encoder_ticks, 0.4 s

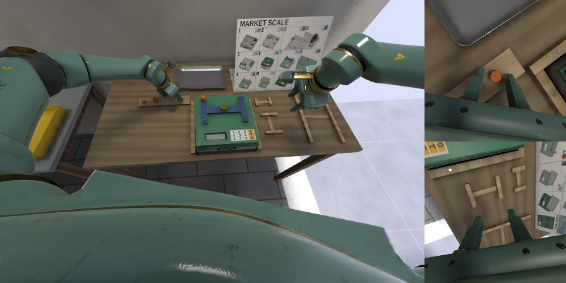R joints 105 46 -110 111 -129 77 -57, 515 -204 189, 34 3 -94, 91 26 33, 44. L joints 84 41 -110 70 -101 44 -15, 600 278 33, 32 -20 -93, -56 -83 -1, 38. Torso joints 354. Base. Camera 122 12 570, 44 8 -90, 19 -98 0
3242,2570,792,3307,578,2922,1401,44,2999,2513,796,2849,903,2551,1881,38,354,0,0,2048

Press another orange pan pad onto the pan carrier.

3242,2570,792,3307,578,2922,1401,44,2992,2506,799,2838,906,2546,1878,38,354,0,0,2048
